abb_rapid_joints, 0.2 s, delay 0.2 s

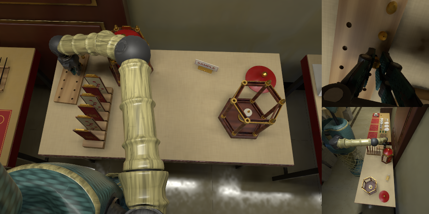R joints 92 -13 55 69 105 57 74, 701 319 62, 1 0 -100, 6 -100 0, 13. Torso joints 782. Base. Camera 156 -255 1252, 33 8 -94, 19 -98 -1
MoveAbsJ [91.6,-13.2,54.6,68.8,105.4,57.4,73.7], vmax, fine, tool0;
g_MoveTo 12.9;
Set_torso [782.2];
Set_base [0.0,0.0,0.0];

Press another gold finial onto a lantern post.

MoveAbsJ [100.0,-9.8,59.1,76.1,108.8,61.6,75.0], vmax, fine, tool0;
g_MoveTo 0.0;
